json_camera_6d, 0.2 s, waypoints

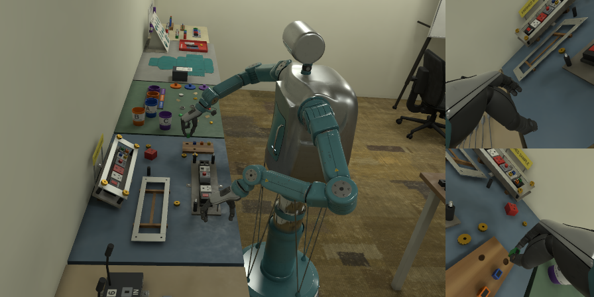R -176 -77 2034, -10 87 49, -96 5 -27, 3, tips 15 34 124, 16 60 125, 7 44 66. L -16 243 1409, -9 87 49, 99 5 10, 73, tips 15 -3 124, 21 -91 126, 4 -91 125. Base. Camera 1023, 9 -87 -49
{"right": {"position": [-0.176, -0.077, 2.034], "rotation": [0.261, 0.493, -0.830, -0.961, 0.047, -0.274], "gripper": 0.003, "thumb": [0.015, 0.034, 0.124], "index": [0.016, 0.060, 0.125], "middle": [0.007, 0.044, 0.066]}, "left": {"position": [-0.016, 0.243, 1.409], "rotation": [-0.061, -0.496, 0.866, 0.994, 0.049, 0.099], "gripper": 0.073, "thumb": [0.015, -0.003, 0.124], "index": [0.021, -0.091, 0.126], "middle": [0.004, -0.091, 0.125]}, "base": [0.000, 0.000, 0.000]}

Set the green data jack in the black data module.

{"right": {"position": [-0.157, -0.075, 1.982], "rotation": [0.556, 0.450, -0.699, -0.826, 0.203, -0.526], "gripper": 0.001, "thumb": [0.016, 0.045, 0.121], "index": [0.017, 0.049, 0.122], "middle": [0.007, 0.044, 0.063]}, "left": {"position": [-0.016, 0.243, 1.409], "rotation": [-0.072, -0.495, 0.866, 0.993, 0.044, 0.108], "gripper": 0.073, "thumb": [0.016, -0.003, 0.124], "index": [0.021, -0.091, 0.126], "middle": [0.004, -0.091, 0.125]}, "base": [0.000, -0.001, 0.000]}
